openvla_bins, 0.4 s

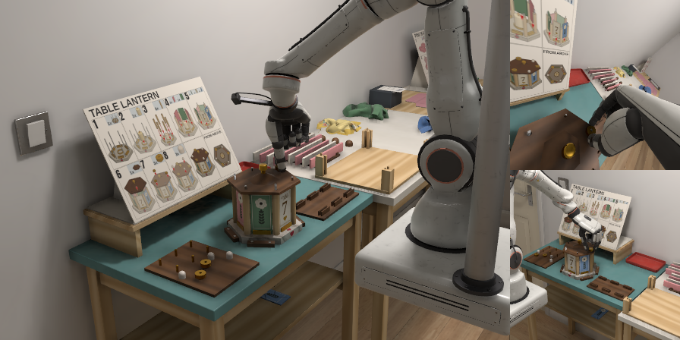R 67 -21 1606, 3 94 35, 13 -35 93, 5, tips 14 49 176, 27 86 178, 9 63 99, -14 58 89, -30 57 80. Base. Camera 720, -3 -93 -35

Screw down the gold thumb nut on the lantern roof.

128 128 128 128 128 128 17 127 116 130 126 139 131 128 128 128 128 128 128 128 128 128 128 128 128
